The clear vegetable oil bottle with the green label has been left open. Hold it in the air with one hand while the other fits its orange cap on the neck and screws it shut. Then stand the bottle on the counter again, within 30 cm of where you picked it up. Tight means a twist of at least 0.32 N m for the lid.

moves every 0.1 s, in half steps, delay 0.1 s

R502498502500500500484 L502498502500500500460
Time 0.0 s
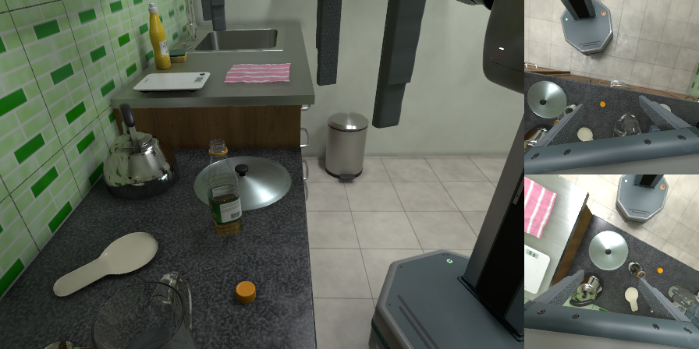C532 R475529444500600500527500404128e529476509 L525536347500600500526500404128e591480294

R506508497499500504500 L496510503500486500460
R512526488496500511500 L487526504500466500460
R518546478493498519500 L475548509500440500474
R525564469492496524500 L465568510500416500500
R530574464491496528500 L458580514500402500500e465526522
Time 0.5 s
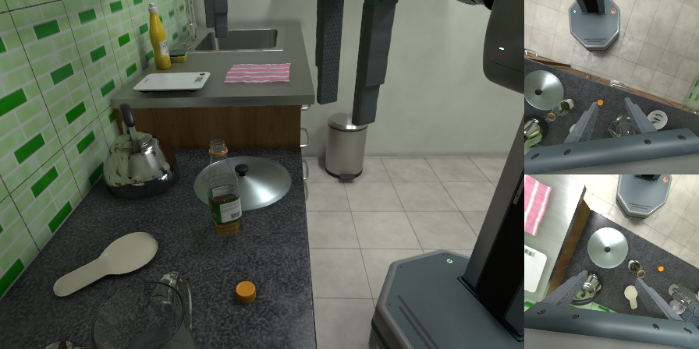C532 R477535441492600498527500404112e529478513 L522542348501600500550500413062e588482295

R533580459489496530500 L454586514500394502500e462526527
R535582459488496533500 L454588514500392502500
R535582457488496533500 L454588514500390502500
R535580457488496533500 L454588514500390502500
R535580457487496531500e494532509 L452588513500390502500
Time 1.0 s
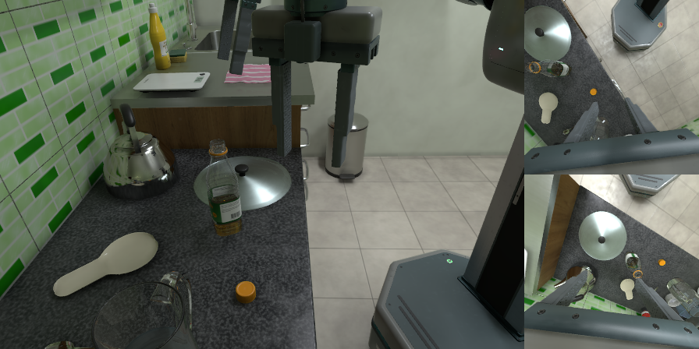C532 R483551433471595491529500404112e530484520 L513559351500600500595500468062e581487300

R535582457487496531500e490536502 L453590512500390500500
R535580457487496531500 L454588514500388500500
R537582459489496530500 L454588514500388500500
R537578457490494532500 L452588515498390502500
R535580457490494532500 L453588512498390502500e461542544
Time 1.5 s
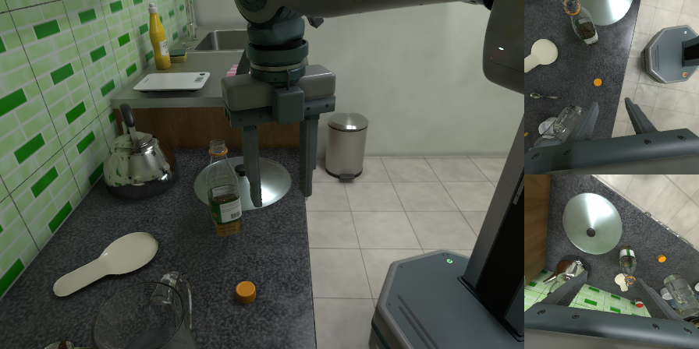C532 R488566426454587484531499405112e528490521 L504575353501600500594499535062e575494305

R533578455488494533500 L453590512498390502500e460544548
R529580456488496533500 L455590512500390502500e458548550
R524580455488496533500 L457592512500390502500
R516580454488496533500 L458600514500408502500
R506582454488496533500 L457614512500436502500
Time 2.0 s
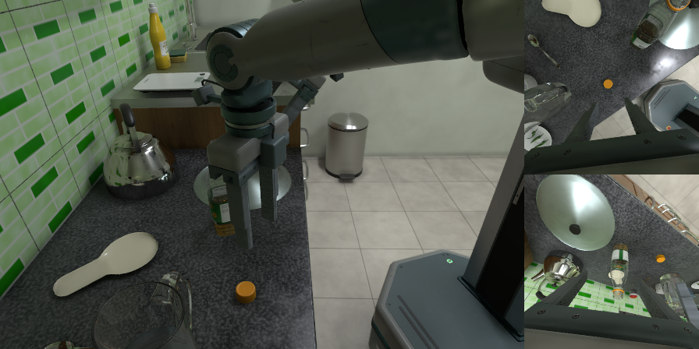C532 R493582418437574477534500406112e523504514 L495593355501600500546499589062e567502314

R495570460489496530500 L463614511
R486554468490496526500 L475598509
R484532479493498519500 L487572504
R487518486 L496544501498498502500
R493508493 L500524500
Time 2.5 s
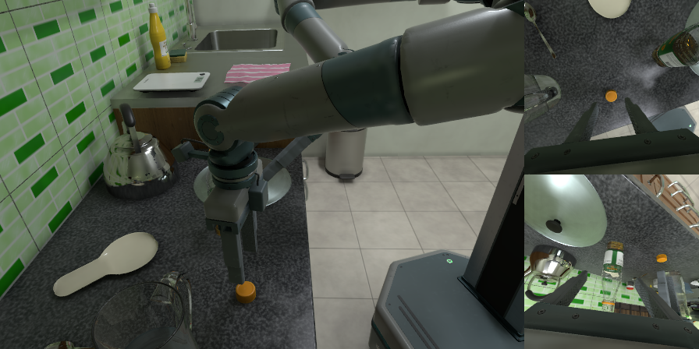C532 R491594411425560471536500407112e521521507 L489613357501600501527499596062e562515322

L500512502
R498500498
hold
hold
hold
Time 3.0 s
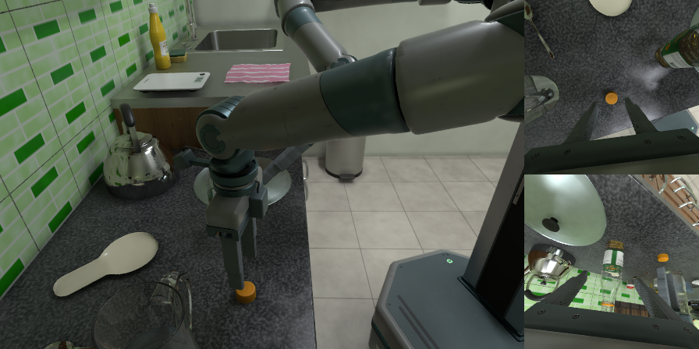C532 R490595411425559471536500407112e521523506 L488615357500600500526500596062e561518323

hold
hold
R504498499 L504496499
R504496499 L506494499
hold
L504496499
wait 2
R482514493 L502520502
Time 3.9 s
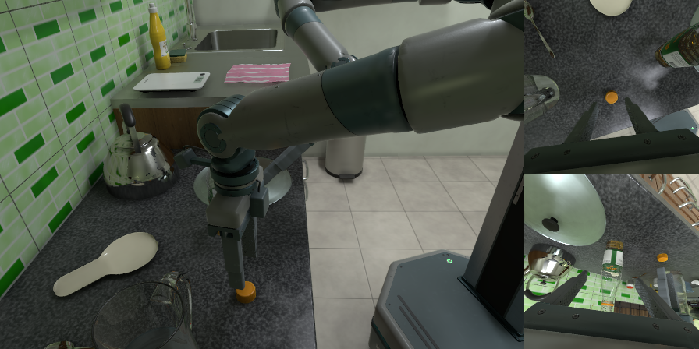C532 R491595411425559471536500407112e521523506 L488615357500600500526500596062e561517323

R458532483e497510482 L502540500
R434552473e492494455 L502558500
R421562468e487470429 L502562498
R423558469e487458417 L502556500
R434550473500498500480e489458419 L504546499
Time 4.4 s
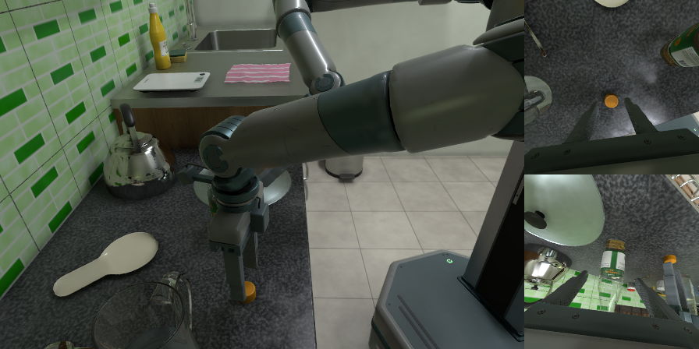C532 R481603406425559471536500407112e520522501 L488623357500600500526500596062e561522324

R452536482e493468440 L504534499
R467522488e496478456 L502524502
R481510495
hold
hold
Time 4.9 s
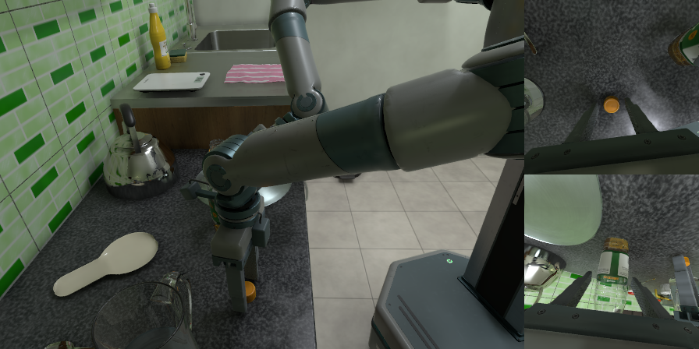C532 R472609403425559470537500407092e519516490 L488629357500600500526500596062e561527326

R502500500500500500466 L504500499500500500470
hold
hold
L502498500
hold
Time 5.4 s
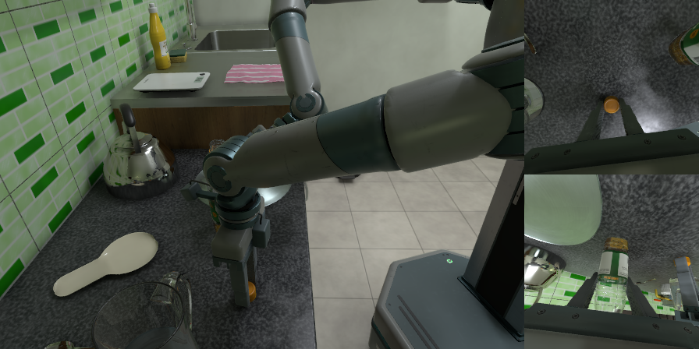C532 R472609403425559470537500407060e519516489 L489630357500600500526500596035e561527326

L502498500500500500495
hold
hold
R502494500e500504500 L502470502500494500500
R502490500e501512506 L501438504500484500500
R502484502e501510516 L498400511500458500500
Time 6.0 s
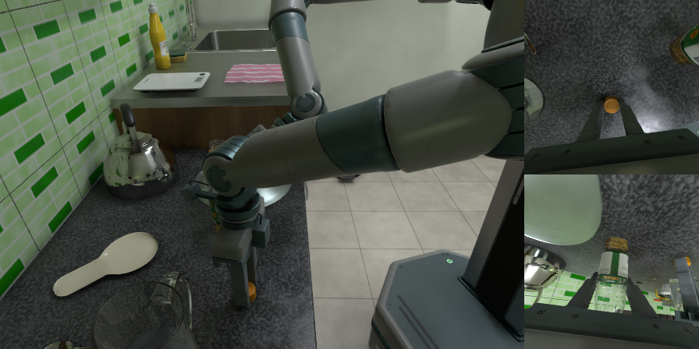C532 R472609403425559470537500407060e519516489 L489629357500600500526500597035e561527326

R502476502e501510518 L497376519500434500500
R504474501 L497366529500414500500
R502472500 L495360540500404500500e490412522
R502470500 L490362548500402498500
R502472500 L488364557500400498500
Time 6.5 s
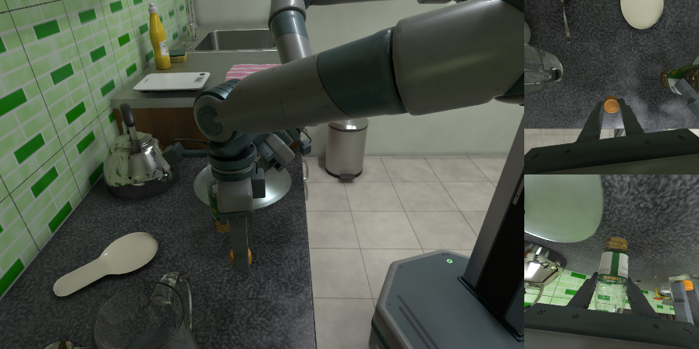C532 R472606403425559470537500407060e519517492 L487607361499600500484500599035e561512325

R502474502 L487368561500400500500
R502474500 L487368563500400500500
R502474500 L487368565500400500500
R502472500 L487368565502400500500
R502474500 L486372570500400500500
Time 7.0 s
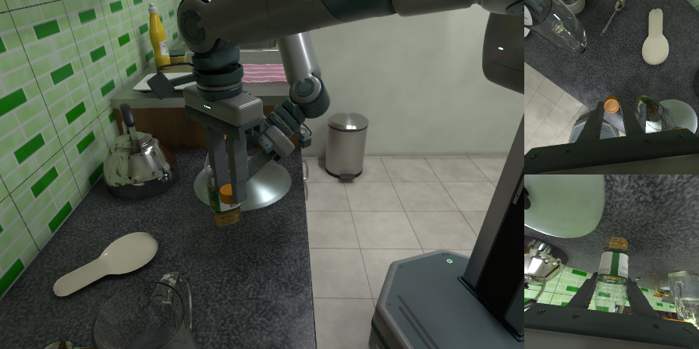C532 R472602403425559470537500407060e519513493 L484582372500600500426500568035e559496333

R502474500 L483378576500400500500
R502474500 L480392591500400500500
R502474500 L476412604500400500500
R502474500 L475442610500406500500
R502474500 L477466608500416500500
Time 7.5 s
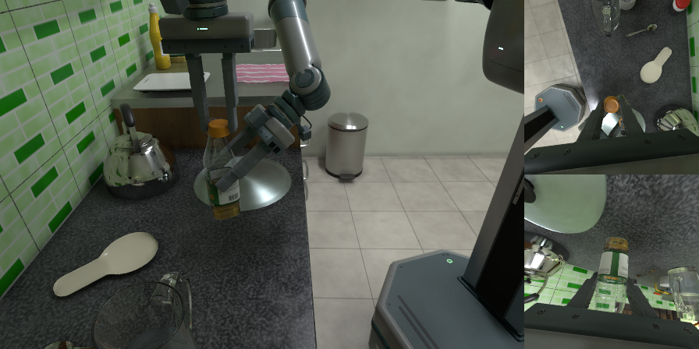C532 R472597403425559470537500407060e519510494 L480559388500600500400500507035e557485350

R502476500 L481488587500434502500
R502480500 L487498563500452502500
L494504536
L501506516
hold
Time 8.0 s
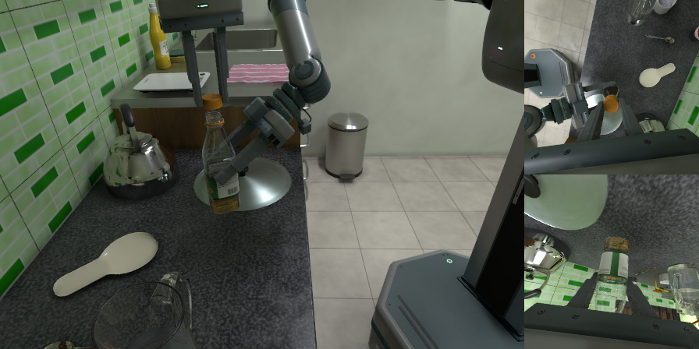C532 R472593403425559470537500407060e520507495 L476556404500600500407500464035e554487370

R504496499 L504504499
hold
hold
hold
hold
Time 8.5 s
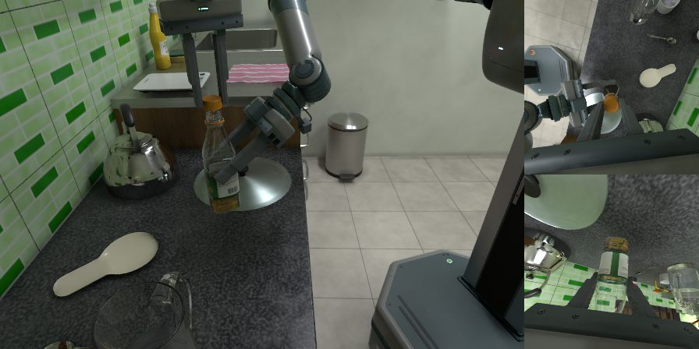C532 R472593403425559470537500407060e520507495 L475557405500600500407500462035e554488370

hold
hold
R504496497 L508498497
hold
L508498497
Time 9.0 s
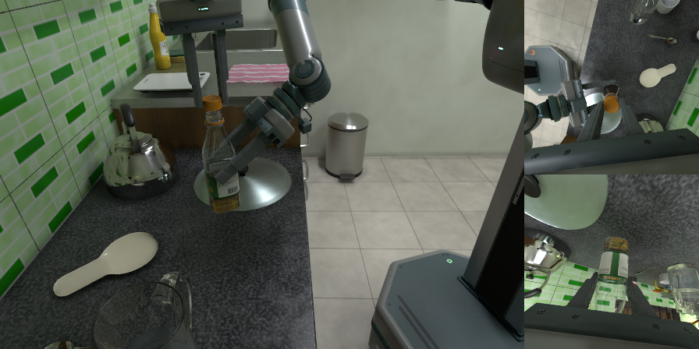C532 R472593403425559470537500407060e520507495 L475557405500600500407500462035e554488370

hold
hold
hold
L506500499
L506502499
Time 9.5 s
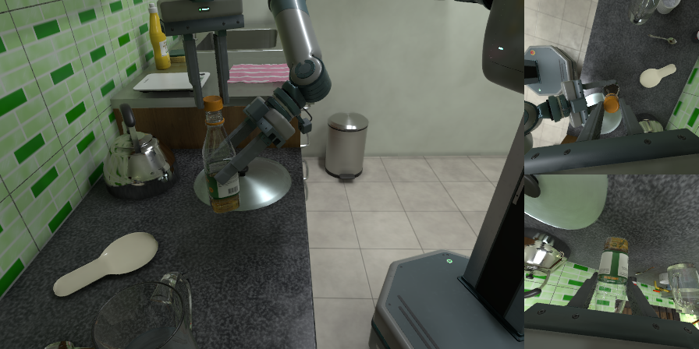C532 R472593403425559470537500407060e520507495 L476557405500600500407500462035e554488370

L506506499
L506508499
L506510499
L504510499
L504512499
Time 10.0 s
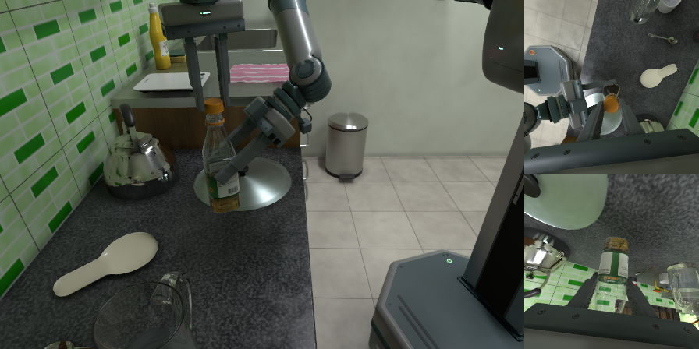C532 R472593403425559470537500407060e520507495 L476559405500600500407500462035e554488369

L504512499
L506512499
R504496499 L506496499
hold
hold
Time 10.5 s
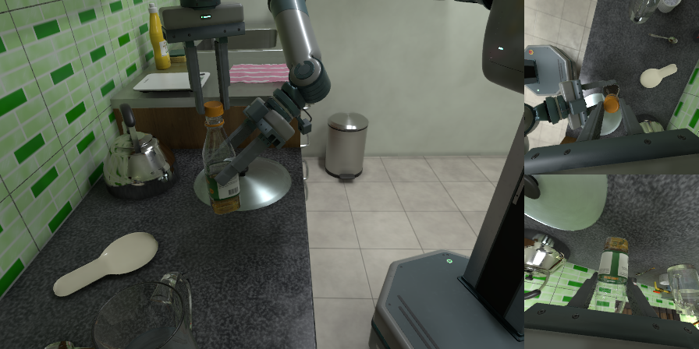C532 R472594403425559470537500407060e520507495 L476560405500600500407500462035e554489369

hold
R502496500500500500500
L504498497
hold
L504496497
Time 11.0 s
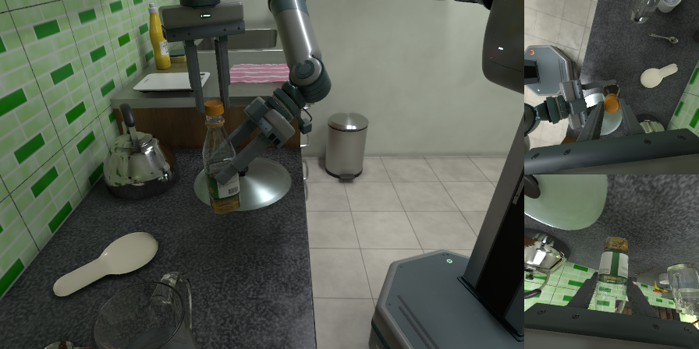C532 R472593403425559470537500407060e520507495 L476560405500600500407500462035e554489369

hold
L504500497
L504504497
L504508497
L504510497
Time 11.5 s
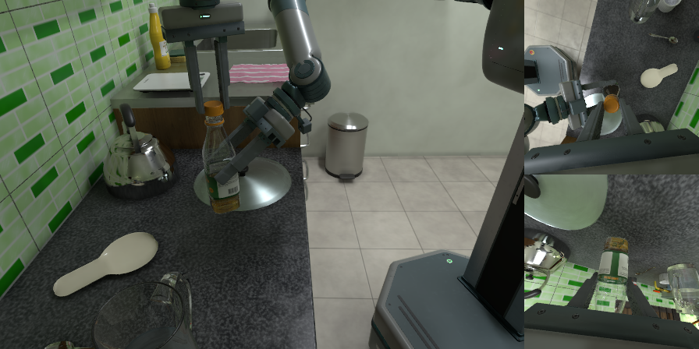C532 R472593403425559470537500407060e520507495 L476560405500600500407500462035e554489369

L506510499
L506510499
L506508499
L504508497
hold
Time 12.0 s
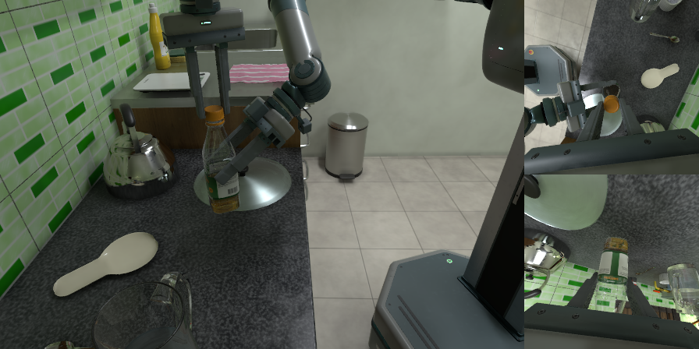C532 R472594403425559470537500407060e520507495 L476562405500600500407500462035e554490369

hold
hold
L506500499500506500500
L506500499500536500500
L506502499500574500500
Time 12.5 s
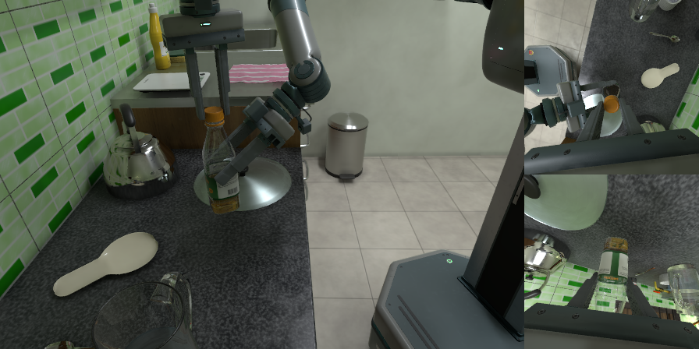C532 R472594403425559470537500407060e520507495 L476563405500600500406500466035e554490369

L506502499500612502500
L506502499500634502500
L506502497500646500500
L506502497500652500500
L506502497500654500500
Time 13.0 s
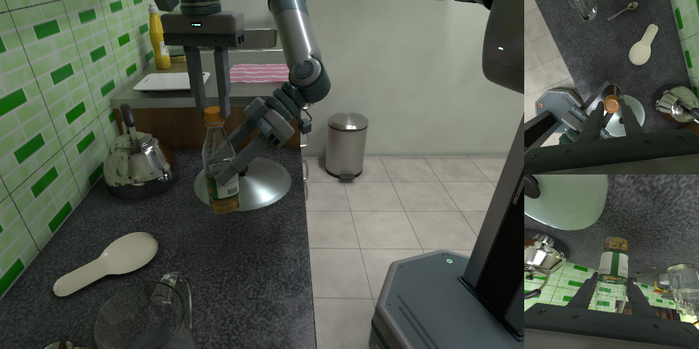C532 R472594403425559470537500407060e520507495 L476563405500600500412500547035e553492368

L506502497500654500500
L506502497500654500500
L506502497500654500500
L506504497500654500500
L504504497500654500500
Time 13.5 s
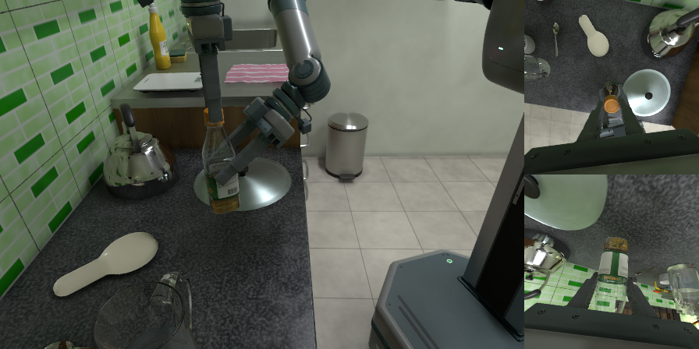C532 R472594403425559470537499407060e520507495 L476563405500600500495500600035e553494366

L504502497500654500500
L504502497500654500500
L504502497500654500500
L504502499500656500500
L504502499500656500500
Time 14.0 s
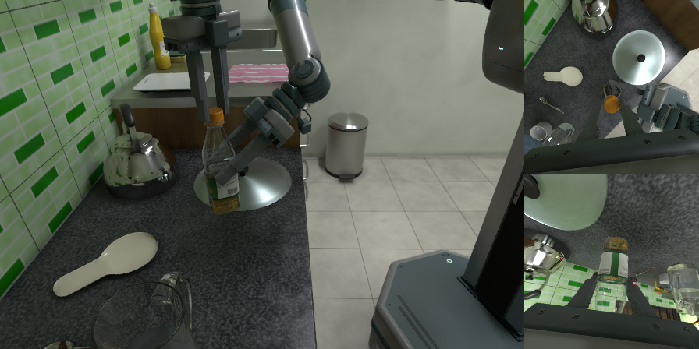C532 R472594403425559470537499407060e520507495 L476563405500600500583500557035e552496365

L504504499500656500500
L504504499500654500500
L504504499500654500500
L504502499500654500500
L504502499500652500500
